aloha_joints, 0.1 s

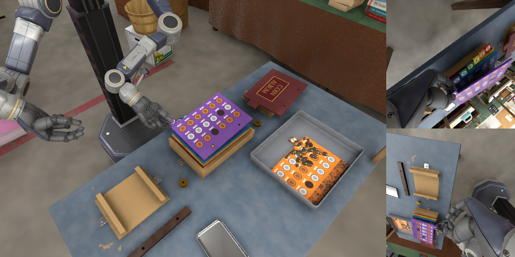R joints 61 59 -38 74 80 -106 119, 536 -353 213, 49 85 -20, -10 -18 -98, 19, tips 15 30 124, 24 64 125, 6 64 125, -10 40 66, -22 40 59. L joints -23 65 -84 51 7 -86 -90, 608 -95 95, 98 18 10, -7 -18 98, 0, tips 15 -42 123, 25 -56 125, 7 -56 124, -10 -43 56, -22 -41 51. Torso joints 566. Base. Camera 1065 -380 727, -47 40 -79, 66 75 -2
[-0.396, 1.131, -1.468, 0.886, 0.120, -1.494, -1.572, 0.00, 0.015, -0.042, 0.123, 0.025, -0.056, 0.125, 0.007, -0.056, 0.124, -0.010, -0.043, 0.056, -0.022, -0.041, 0.051, 1.068, 1.037, -0.657, 1.295, 1.396, -1.844, 2.083, 0.20, 0.015, 0.030, 0.124, 0.024, 0.064, 0.125, 0.006, 0.064, 0.125, -0.010, 0.040, 0.066, -0.022, 0.040, 0.059, 0.566, 0.000, 0.000, 0.000]

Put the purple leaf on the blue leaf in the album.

[-0.380, 1.125, -1.471, 0.914, 0.119, -1.491, -1.577, 0.01, 0.015, -0.084, 0.096, 0.019, -0.035, 0.114, 0.004, -0.038, 0.114, -0.010, -0.043, 0.056, -0.021, -0.041, 0.051, 1.068, 1.036, -0.657, 1.298, 1.396, -1.844, 2.084, 0.20, 0.015, 0.029, 0.124, 0.024, 0.065, 0.125, 0.007, 0.064, 0.125, -0.010, 0.040, 0.066, -0.022, 0.040, 0.059, 0.566, 0.000, 0.000, 0.000]
